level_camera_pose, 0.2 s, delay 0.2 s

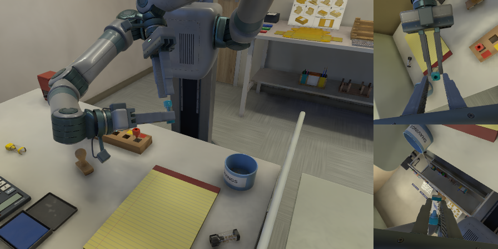R -52 371 612, 85 19 49, -50 55 67, 21. L -58 314 654, 16 82 -55, -50 55 67, 34. Base. Camera 531, 0 54 84, 100 -1 0
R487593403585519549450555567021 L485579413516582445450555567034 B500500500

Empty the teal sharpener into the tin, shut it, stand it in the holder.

R487593403585519549450555567000
